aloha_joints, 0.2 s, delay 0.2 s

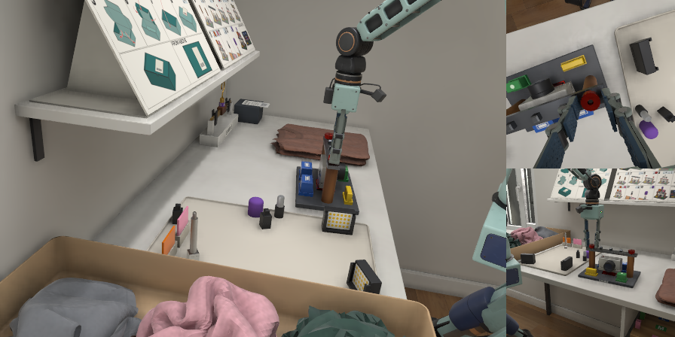R joints -22 22 -28 110 13 51 144, 477 -7 159, 0 0 -100, -41 91 0, 39. Torso joints 338. Base. Camera 81 995 530, 50 -78 -38, -82 -57 9
[-0.389, 0.392, -0.487, 1.916, 0.232, 0.886, 2.505, 0.28, 0.338, 0.000, 0.000, 0.000]

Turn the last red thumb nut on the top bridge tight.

[-0.249, 0.366, -0.311, 1.924, 0.135, 0.863, 1.719, 0.28, 0.338, 0.000, 0.000, 0.000]
